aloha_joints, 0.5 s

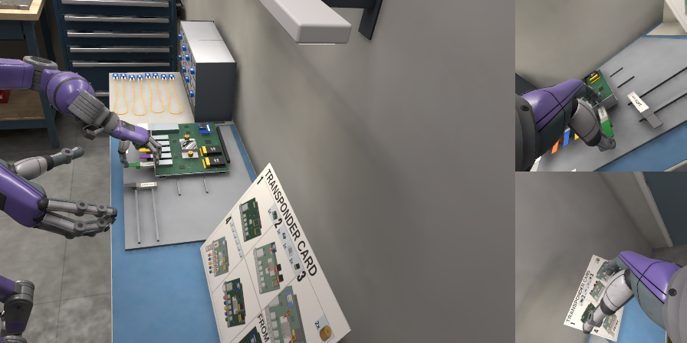R joints 38 74 41 139 -115 95 -42, 421 -356 414, 86 43 -27, 35 -89 -30, 96, tips 15 -12 123, 21 106 124, 4 106 125, -13 107 122. L joints 75 55 -63 127 29 -77 66, 498 169 50, 12 0 -99, -99 2 -12, 73, tips 15 -4 124, 24 -91 125, 6 -92 125, -10 -41 66. Torso joints 440. Base. Camera 487 -845 815, 28 74 -61, 96 -27 11
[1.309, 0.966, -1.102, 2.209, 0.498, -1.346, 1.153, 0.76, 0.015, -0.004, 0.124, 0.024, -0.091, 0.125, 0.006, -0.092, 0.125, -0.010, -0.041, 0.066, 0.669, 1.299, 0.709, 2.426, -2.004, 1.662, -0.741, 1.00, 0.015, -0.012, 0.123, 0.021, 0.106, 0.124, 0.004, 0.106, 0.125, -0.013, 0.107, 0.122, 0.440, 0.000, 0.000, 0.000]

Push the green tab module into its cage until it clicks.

[1.313, 0.961, -1.100, 2.198, 0.502, -1.343, 1.146, 0.45, 0.020, -0.067, 0.103, 0.022, -0.056, 0.121, 0.005, -0.058, 0.117, -0.010, -0.041, 0.063, 0.669, 1.299, 0.710, 2.426, -2.003, 1.663, -0.741, 1.00, 0.015, -0.012, 0.123, 0.021, 0.106, 0.124, 0.004, 0.106, 0.125, -0.013, 0.107, 0.122, 0.440, 0.000, 0.000, 0.000]
